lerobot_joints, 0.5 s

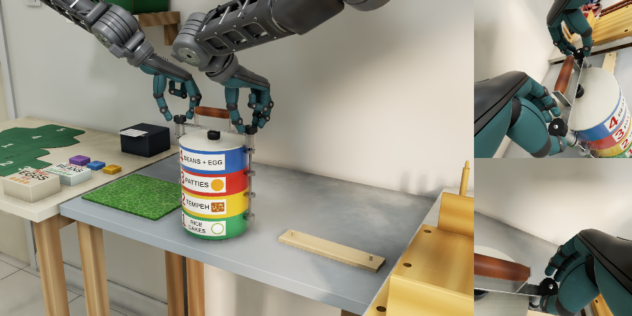R joints -42 27 -62 114 -74 -80 102, 69 -84 1014, 13 -5 -99, 93 -34 14, 29, tips 14 24 124, 24 68 126, 6 68 126, -10 43 55. L joints -13 59 -84 127 -52 -40 67, 59 92 1014, 6 -9 -99, -64 76 -11, 30, tips 15 -25 125, 24 -70 126, 7 -70 125, -10 -43 56. Torso joints 676. Base. Camera -814 -603 1294, 80 50 -33, 53 -85 0
{"right_j1.pos": -42.5, "right_j2.pos": 26.6, "right_j3.pos": -62.5, "right_j4.pos": 114.3, "right_j5.pos": -73.9, "right_j6.pos": -79.6, "right_j7.pos": 102.3, "right_grip.pos": 30, "right_thumb_x.pos": 14.2, "right_thumb_y.pos": 24.4, "right_thumb_z.pos": 124.2, "right_index_x.pos": 24.0, "right_index_y.pos": 68.1, "right_index_z.pos": 125.7, "right_middle_x.pos": 6.2, "right_middle_y.pos": 68.3, "right_middle_z.pos": 125.8, "right_ring_x.pos": -9.9, "right_ring_y.pos": 42.7, "right_ring_z.pos": 55.4, "left_j1.pos": -13.4, "left_j2.pos": 59.0, "left_j3.pos": -84.0, "left_j4.pos": 126.6, "left_j5.pos": -51.8, "left_j6.pos": -39.9, "left_j7.pos": 67.1, "left_grip.pos": 31, "left_thumb_x.pos": 15.2, "left_thumb_y.pos": -25.5, "left_thumb_z.pos": 124.7, "left_index_x.pos": 24.0, "left_index_y.pos": -70.4, "left_index_z.pos": 125.9, "left_middle_x.pos": 6.6, "left_middle_y.pos": -69.8, "left_middle_z.pos": 125.3, "left_ring_x.pos": -10.2, "left_ring_y.pos": -42.8, "left_ring_z.pos": 55.6, "t1.pos": 675.8, "forward.pos": 0.0, "left.pos": 0.0, "turn_left.pos": 0.0}

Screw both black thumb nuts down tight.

{"right_j1.pos": -24.3, "right_j2.pos": 54.3, "right_j3.pos": -72.0, "right_j4.pos": 126.5, "right_j5.pos": -48.9, "right_j6.pos": -42.2, "right_j7.pos": 62.4, "right_grip.pos": 32, "right_thumb_x.pos": 14.7, "right_thumb_y.pos": 24.0, "right_thumb_z.pos": 124.2, "right_index_x.pos": 23.9, "right_index_y.pos": 69.4, "right_index_z.pos": 125.7, "right_middle_x.pos": 6.1, "right_middle_y.pos": 69.5, "right_middle_z.pos": 125.3, "right_ring_x.pos": -9.8, "right_ring_y.pos": 39.8, "right_ring_z.pos": 64.3, "left_j1.pos": -32.3, "left_j2.pos": 36.4, "left_j3.pos": -72.8, "left_j4.pos": 118.9, "left_j5.pos": -63.1, "left_j6.pos": -80.5, "left_j7.pos": 99.4, "left_grip.pos": 33, "left_thumb_x.pos": 15.2, "left_thumb_y.pos": -23.9, "left_thumb_z.pos": 124.8, "left_index_x.pos": 24.0, "left_index_y.pos": -70.9, "left_index_z.pos": 124.9, "left_middle_x.pos": 6.6, "left_middle_y.pos": -70.0, "left_middle_z.pos": 125.3, "left_ring_x.pos": -10.2, "left_ring_y.pos": -40.1, "left_ring_z.pos": 64.6, "t1.pos": 675.0, "forward.pos": 0.0, "left.pos": -0.1, "turn_left.pos": 0.0}
